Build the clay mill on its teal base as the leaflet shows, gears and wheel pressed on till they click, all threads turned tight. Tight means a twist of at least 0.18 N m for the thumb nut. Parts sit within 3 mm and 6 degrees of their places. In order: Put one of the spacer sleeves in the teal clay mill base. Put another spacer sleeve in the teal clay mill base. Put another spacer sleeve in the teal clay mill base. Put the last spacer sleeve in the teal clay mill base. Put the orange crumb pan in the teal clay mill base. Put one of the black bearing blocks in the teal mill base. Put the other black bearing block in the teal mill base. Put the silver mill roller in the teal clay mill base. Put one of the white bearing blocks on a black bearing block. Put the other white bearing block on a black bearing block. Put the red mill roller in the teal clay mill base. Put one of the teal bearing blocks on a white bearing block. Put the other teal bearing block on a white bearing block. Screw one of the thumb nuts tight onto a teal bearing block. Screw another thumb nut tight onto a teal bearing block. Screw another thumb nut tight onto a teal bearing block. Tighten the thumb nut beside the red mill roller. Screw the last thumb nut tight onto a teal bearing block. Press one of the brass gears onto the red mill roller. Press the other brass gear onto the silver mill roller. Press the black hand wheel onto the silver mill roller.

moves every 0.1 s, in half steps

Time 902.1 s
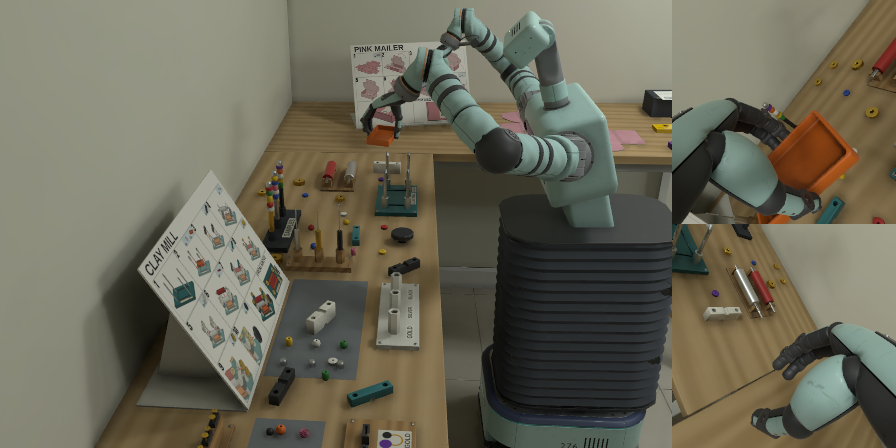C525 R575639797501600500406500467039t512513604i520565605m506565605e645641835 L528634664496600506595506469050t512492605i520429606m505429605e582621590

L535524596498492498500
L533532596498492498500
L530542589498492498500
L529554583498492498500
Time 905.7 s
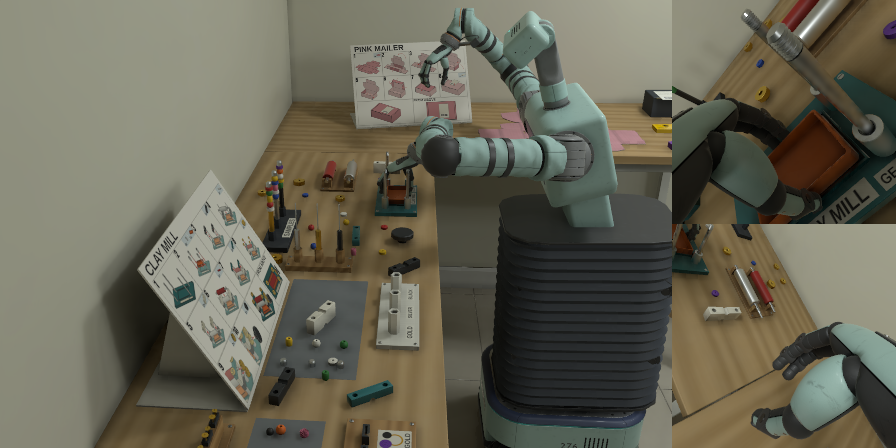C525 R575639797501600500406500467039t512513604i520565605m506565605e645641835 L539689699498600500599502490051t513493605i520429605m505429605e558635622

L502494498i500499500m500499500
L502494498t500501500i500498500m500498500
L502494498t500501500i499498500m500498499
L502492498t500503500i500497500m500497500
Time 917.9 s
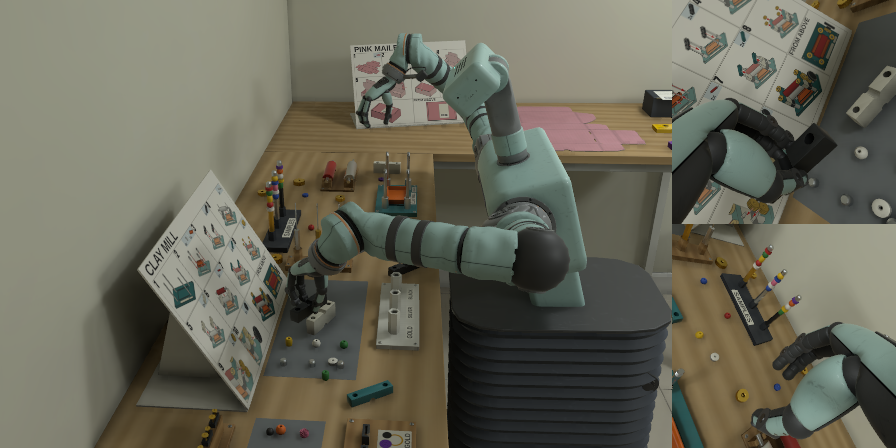C525 R525639699501600500406500467039t512513604i520565605m506565605e596641738 L488665522500600499578500438012t512472604i520448605m505448605e571620475

L523482549500522500500
L513490527
hold
hold
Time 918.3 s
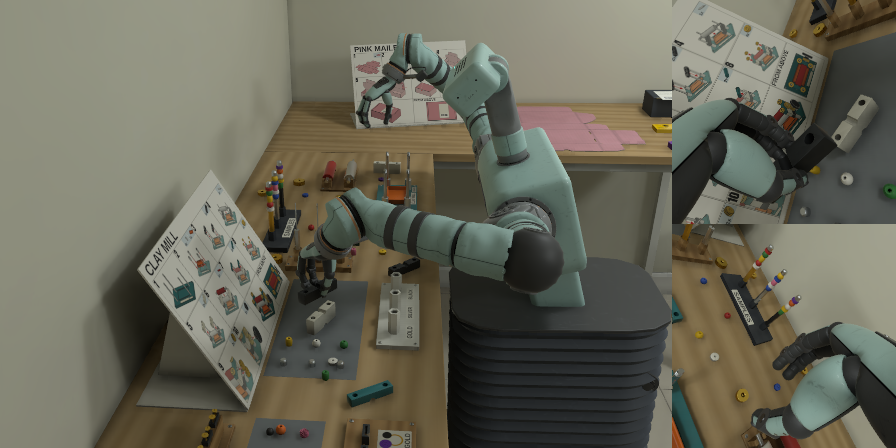C525 R525639700501600500406500467039t512513604i520565605m506565605e596641738 L491663529500600499572500431012t512472604i520448605m505448605e570621475

hold
B499498500
B498491500
B495481500
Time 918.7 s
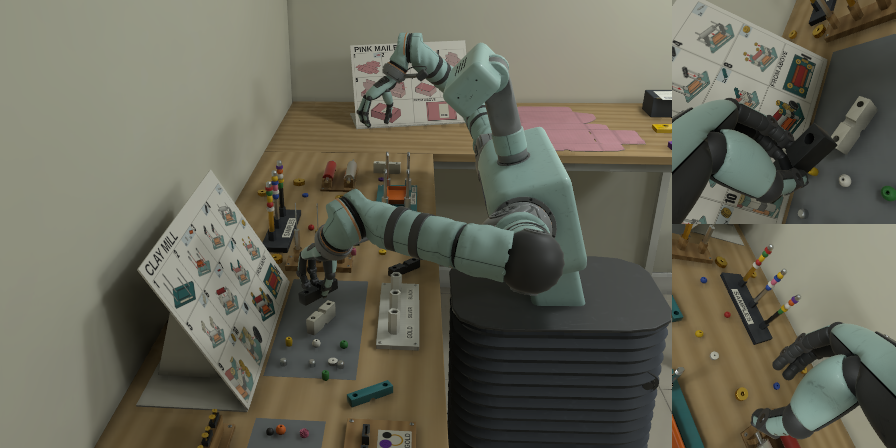C525 R526639701501600500406501467039t512513604i520565605m506565605e596641739 L492664530500600500572500431012t512472604i520448605m505448605e570621476

B492471500
B490462500
B488454500
B485448499
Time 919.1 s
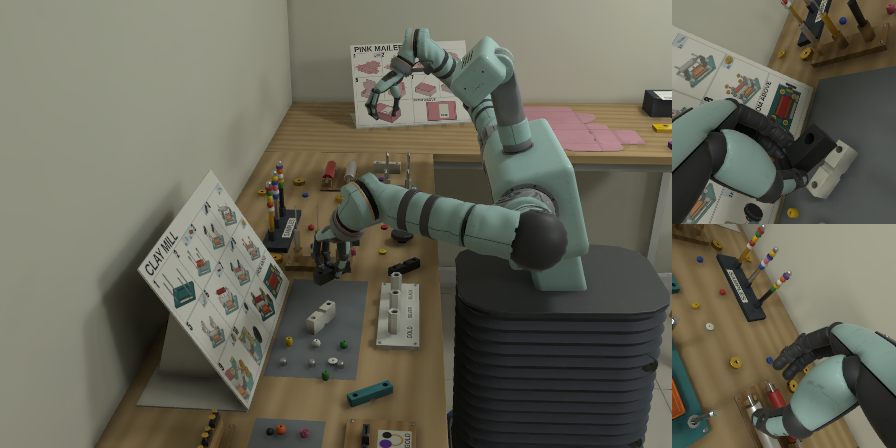C525 R533639719501600500406500467039t512513604i520565605m506565605e602641755 L498663549500600499572500431012t512472604i520448605m505448605e576621492

B484443499
B483438500
B483436500
B483435499
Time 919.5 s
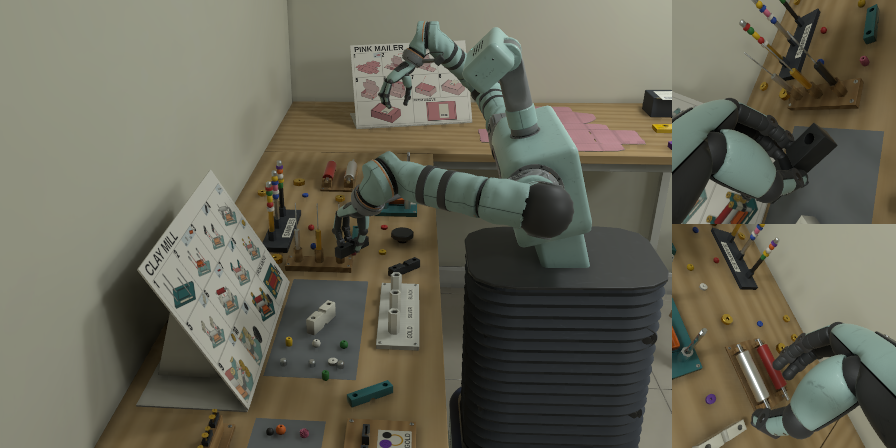C525 R543639746501600500406500467039t512513604i520565605m506565605e612641781 L508663575500600499572500431012t512472604i520448605m505448605e586621518

B483436499
B483438500
B484443500
B486448500
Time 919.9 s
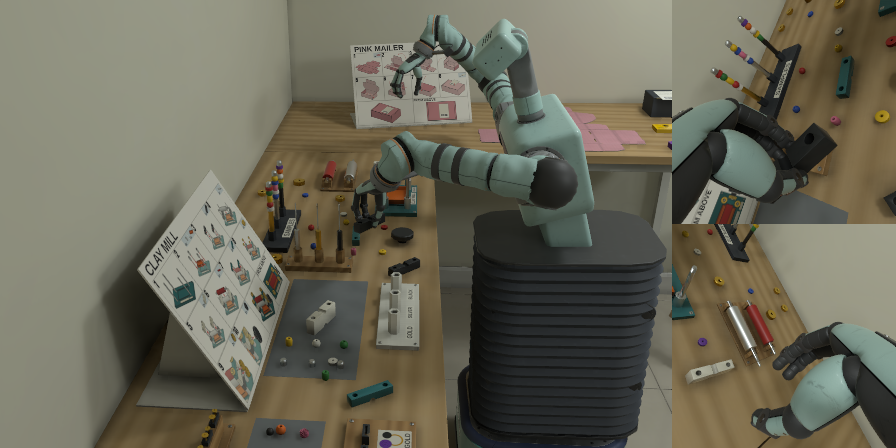C525 R553639772500600499406500467039t512513604i520565605m506565605e622641807 L518663602500600499572500431012t512472604i520448605m505448605e595621544

B488455499
B490463499
B492471500
B495480500
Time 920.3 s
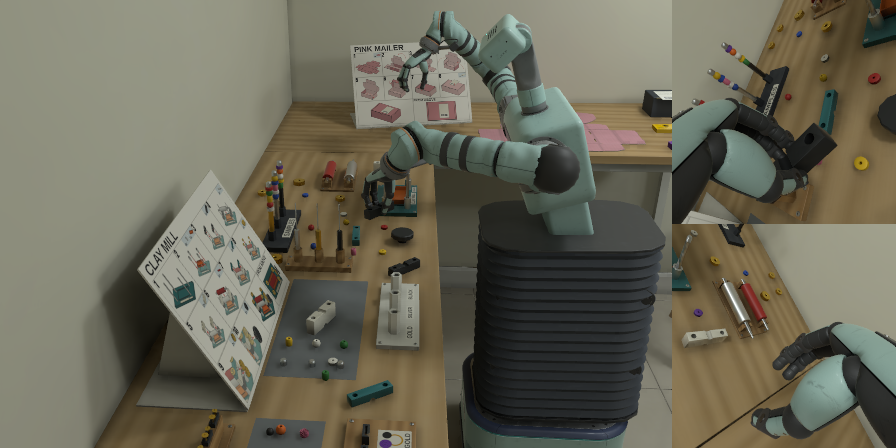C525 R558639787501600499406500467039t512513604i520565605m506565605e628640823 L523663617500600499572500430012t512472604i520448605m505448605e601621561

B497491500
hold
hold
hold
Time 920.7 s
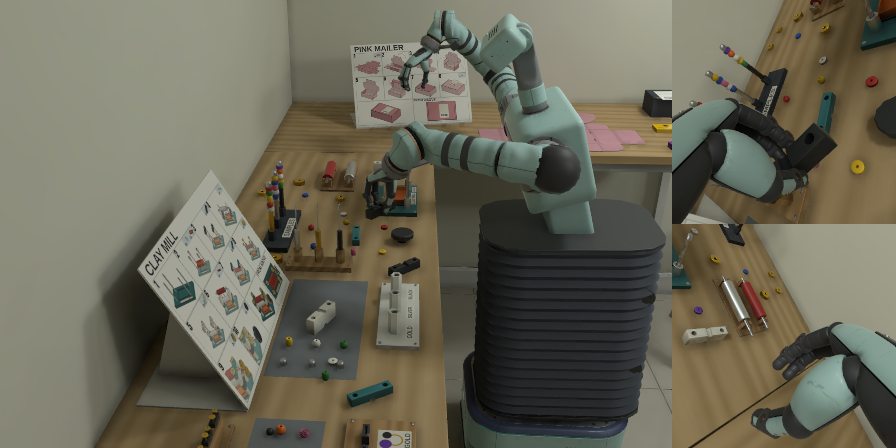C525 R559639787501600500406501467039t512513604i520565605m506565605e629640826 L524663617500600499572500430012t512472604i520448605m505448605e602621563

hold
hold
hold
hold
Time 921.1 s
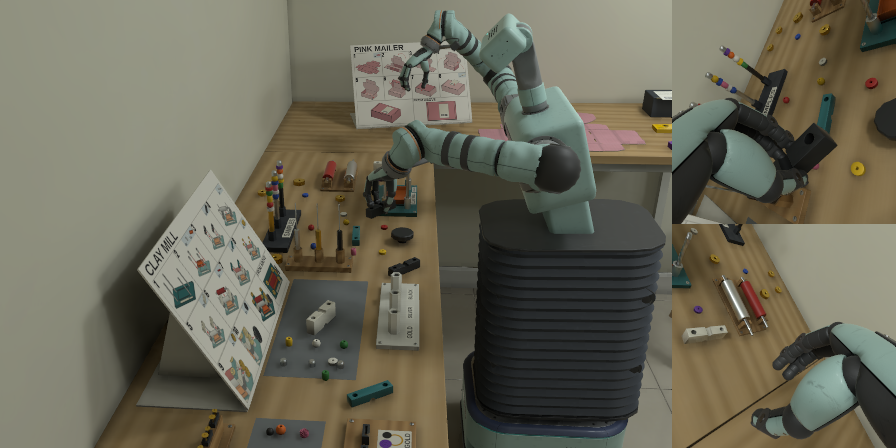C525 R559639788501600500406500467039t512513604i520565605m506565605e629641826 L524663617500600499572500430012t512472604i520448605m505448605e602621563

hold
L511490518502512500500
L522484543502524498500
L530482569500532498500
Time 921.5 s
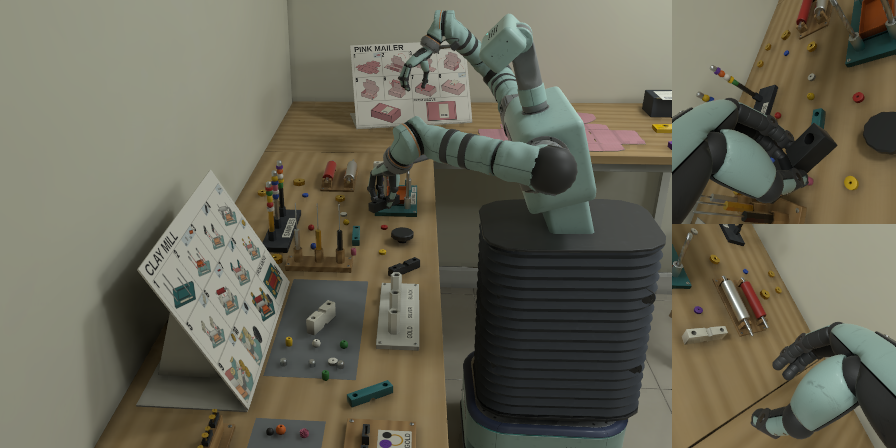C525 R559639787501600500406500467039t512513604i520565605m506565605e629641826 L527661624500600500563500422012t512472604i520448605m505448605e601621563

L531480585500536500500
L531482593502538500500t505473488i497515494m500514493
L529486595502536500500
L527488597500536500500
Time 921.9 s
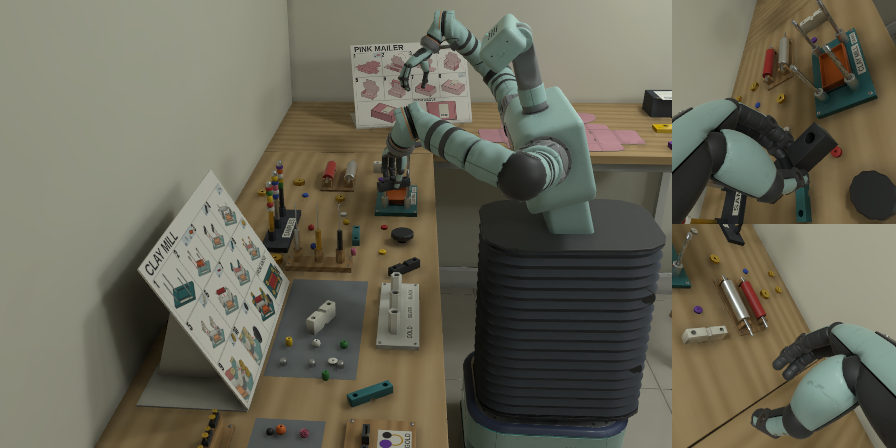C525 R559639788501600500406500467039t512513604i520565605m506565605e629641826 L533658644500600500539500408012t514473604i520448605m507448605e588625565

L524490598500538500500
L520494599502538500500e407518550
L516498599502538500500
L512500598502538500500
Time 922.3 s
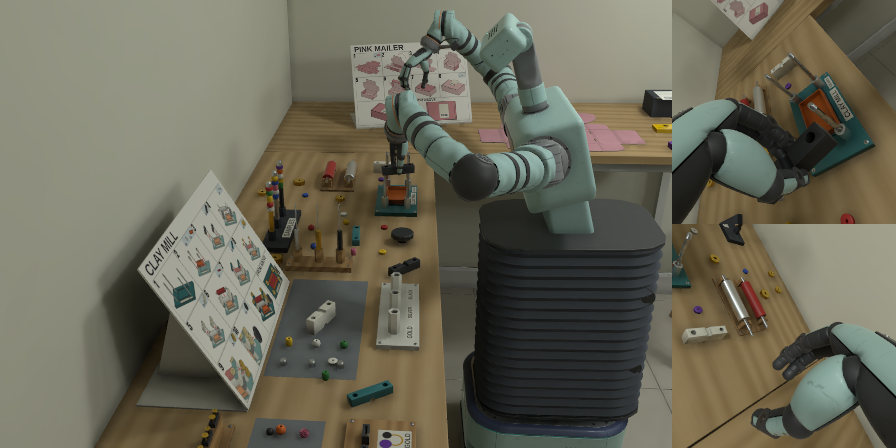C525 R559639788501600500406500467039t512513604i520565605m506565605e629640826 L537658666500600500511500401012t514473604i520448605m507448605e568629576

L510502598502536500500
L505506580502530500500
L502510555500522500500
L501506527502512500500
